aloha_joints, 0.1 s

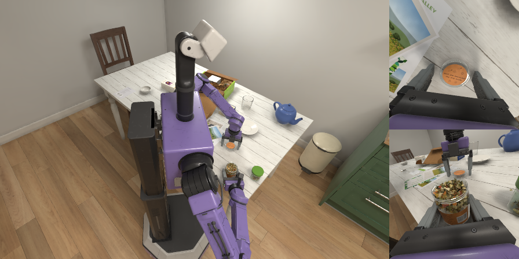R joints 27 55 98 118 138 14 -113, 304 14 27, 12 95 -28, 99 -13 1, 64. L joints 57 64 94 126 35 93 104, 361 213 13, 0 0 -100, 92 -39 0, 91. Torso joints 734. Base. Camera -16 -579 966, 13 70 -70, 99 -14 4
[0.988, 1.120, 1.634, 2.203, 0.604, 1.619, 1.814, 0.96, 0.465, 0.961, 1.718, 2.062, 2.406, 0.245, -1.977, 0.68, 0.734, 0.000, 0.000, 0.000]

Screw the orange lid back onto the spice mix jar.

[0.988, 1.120, 1.634, 2.203, 0.604, 1.619, 1.814, 0.56, 0.465, 0.961, 1.718, 2.062, 2.406, 0.246, -1.978, 0.54, 0.734, 0.000, 0.000, 0.000]
